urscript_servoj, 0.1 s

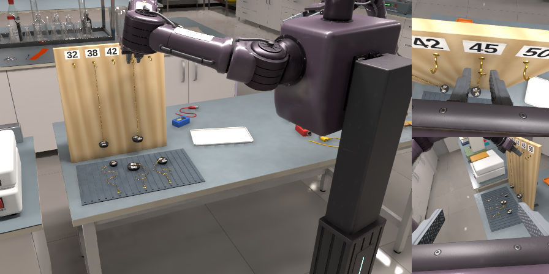R joints 20 56 39 142 -79 39 -75, 335 -151 1383, 31 89 -34, 91 -38 -17, 110. L joints 109 48 -104 80 -53 -4 -68, 718 266 1226, 66 -12 -74, -19 -98 -1, 27. Torso joints 858. Base. Camera -581 857 1617, 73 -52 -45, -57 -82 2
servoj([0.3492, 0.9780, 0.6838, 2.4742, -1.3873, 0.6749, -1.3140]) # right
rq_move(0) # right
servoj([1.8952, 0.8404, -1.8066, 1.4014, -0.9280, -0.0685, -1.1850]) # left
rq_move(192) # left
set_torso([0.858])
set_base([0.000, 0.000, 0.0000])

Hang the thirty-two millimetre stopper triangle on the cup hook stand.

servoj([1.8948, 0.8453, -1.8060, 1.4113, -0.9282, -0.0728, -1.1815]) # left
